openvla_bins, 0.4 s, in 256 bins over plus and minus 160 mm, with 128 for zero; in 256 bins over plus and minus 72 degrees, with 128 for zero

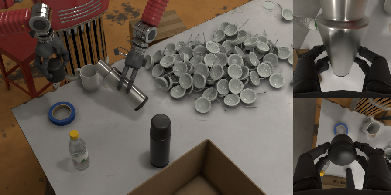R -346 -113 1511, 0 63 78, 61 -62 50, 56, tips 19 -36 146, 18 36 146, -18 36 146, -18 -36 146. L -89 -48 1656, -35 89 29, 5 -29 95, 65, tips 19 40 146, 18 -41 146, -18 -41 146, -18 40 146. Camera 1402, -1 -63 -78

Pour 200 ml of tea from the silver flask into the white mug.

128 128 128 128 128 128 83 128 128 128 128 128 128 128 128 128 128 128 128 99 131 155 129 148 139 103 128 128 128 128 128 128 128 128 128 128 128 128
